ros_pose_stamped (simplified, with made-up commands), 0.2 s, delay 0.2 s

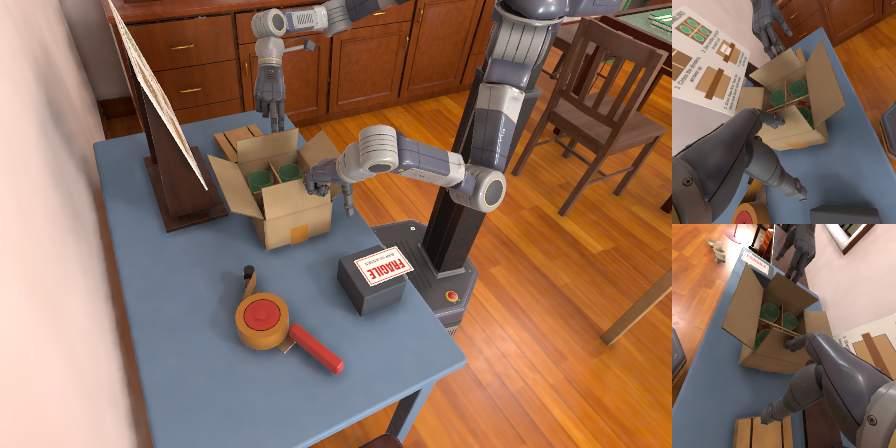R 520 -74 178, 0 1 -100, 20 98 1, 96, tips 15 -12 123, 24 106 124, 7 110 124, -10 40 66, -21 39 60. L 469 254 178, 0 -1 -100, -49 87 -1, 96, tips 15 12 123, 24 -105 125, 7 -109 125, -10 -40 66, -21 -39 59. Base. Camera 704 914 825, -25 -65 -72, -95 29 7
right_pose: {position: {x: 0.5200, y: -0.0745, z: 0.1781}, orientation: {x: -0.102, y: -0.995, z: -0.005, w: 0.002}}
right_gripper: {position: 0.0960}
right_thumb: {thumb_x: 0.0152, thumb_y: -0.0120, thumb_z: 0.1230}
right_index: {index_x: 0.0236, index_y: 0.1057, index_z: 0.1243}
right_middle: {middle_x: 0.0070, middle_y: 0.1098, middle_z: 0.1245}
right_ring: {ring_x: -0.0100, ring_y: 0.0399, ring_z: 0.0661}
right_little: {little_x: -0.0215, little_y: 0.0391, little_z: 0.0595}
left_pose: {position: {x: 0.4692, y: 0.2545, z: 0.1780}, orientation: {x: -0.251, y: 0.968, z: -0.004, w: 0.000}}
left_gripper: {position: 0.0960}
left_thumb: {thumb_x: 0.0149, thumb_y: 0.0122, thumb_z: 0.1230}
left_index: {index_x: 0.0242, index_y: -0.1050, index_z: 0.1246}
left_middle: {middle_x: 0.0069, middle_y: -0.1089, middle_z: 0.1253}
left_ring: {ring_x: -0.0101, ring_y: -0.0402, ring_z: 0.0659}
left_little: {little_x: -0.0211, little_y: -0.0394, little_z: 0.0593}
base: {forward: 0.0000, left: 0.0000, turn_left: 0.000}

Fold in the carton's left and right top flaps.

right_pose: {position: {x: 0.5111, y: -0.0308, z: 0.1559}, orientation: {x: -0.100, y: -0.995, z: 0.000, w: 0.001}}
right_thumb: {thumb_x: 0.0155, thumb_y: -0.0124, thumb_z: 0.1227}
right_index: {index_x: 0.0235, index_y: 0.1068, index_z: 0.1243}
right_middle: {middle_x: 0.0064, middle_y: 0.1067, middle_z: 0.1255}
right_ring: {ring_x: -0.0101, ring_y: 0.0398, ring_z: 0.0661}
right_little: {little_x: -0.0212, little_y: 0.0391, little_z: 0.0596}
left_pose: {position: {x: 0.4728, y: 0.2094, z: 0.1588}, orientation: {x: -0.249, y: 0.969, z: -0.001, w: 0.000}}
left_thumb: {thumb_x: 0.0151, thumb_y: 0.0118, thumb_z: 0.1229}
left_index: {index_x: 0.0236, index_y: -0.1068, index_z: 0.1243}
left_middle: {middle_x: 0.0063, middle_y: -0.1073, middle_z: 0.1253}
left_ring: {ring_x: -0.0102, ring_y: -0.0401, ring_z: 0.0658}
left_little: {little_x: -0.0214, little_y: -0.0394, little_z: 0.0587}
base: {forward: 0.0000, left: 0.0001, turn_left: 0.000}
